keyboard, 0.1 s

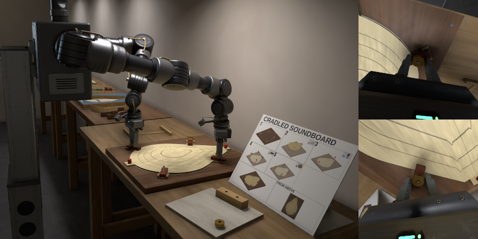R 192 533 1455, 0 100 0, 3 0 100, 37. L -192 533 1565, 1 100 0, -46 0 89, 36. Base. Camera 593, 1 26 97, 100 -4 0

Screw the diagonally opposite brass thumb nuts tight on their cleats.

R> z7 L> z8
